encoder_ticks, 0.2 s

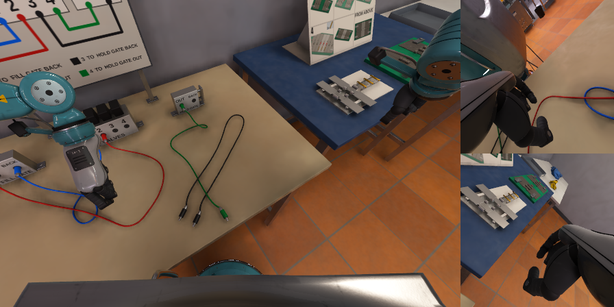R joints 94 69 -79 125 57 -111 107, 455 -382 180, 0 0 -100, 50 -87 0, 10, tips 17 29 106, 18 65 107, 6 44 74. L joints 108 63 -114 115 -60 84 72, 334 278 82, 5 4 -100, 90 44 6, 18, tips 17 -24 107, 17 -70 108, 6 -44 74. Torso joints 270. Base. Head -1 56. Camera 154 -1 493, 56 -1 -83, -2 -100 0
3121,2833,1148,3470,2697,790,3271,10,17,29,106,18,65,107,6,44,74,3275,2761,753,3357,1365,2998,2865,18,17,-24,107,17,-70,108,6,-44,74,270,0,0,2048,2034,2686

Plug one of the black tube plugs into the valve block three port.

3121,2833,1148,3470,2696,791,3271,11,17,28,106,18,65,107,6,44,74,3257,2721,759,3366,1393,2900,2987,18,17,-24,107,17,-70,108,6,-44,75,270,0,0,2048,2036,2684
